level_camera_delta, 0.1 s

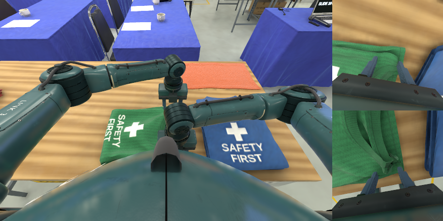R 33 467 176, 2 100 -1, 100 -2 1, 55. L 27 466 384, 0 100 -1, 100 0 -2, 55. Base. Head 0 52. Camera 1314, 0 79 62, 100 0 0

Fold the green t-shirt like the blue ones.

R497516502500500500500 L496517498 B500500500 E500500
